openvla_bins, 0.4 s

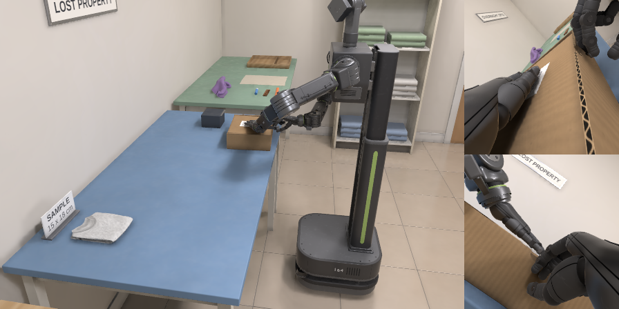R 231 -134 2073, -74 63 24, -67 -70 -24, 11, tips 13 27 105, 20 51 105, 5 52 106, -8 33 56, -18 32 50. L 122 -100 2049, -8 67 74, 20 74 -64, 25, tips 47 -87 62, 22 -121 81, 4 -129 86, -15 -122 82, -33 -103 72. Base. Camera 821, -1 -91 -42

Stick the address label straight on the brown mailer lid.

123 129 126 127 132 129 39 128 128 128 128 128 128 129 127 127 128 128 128 128 128 128 128 128 128 128 128 128 74 128 128 128 128 128 128 128 128 128 128 127 127 128 128 128 128 128 128
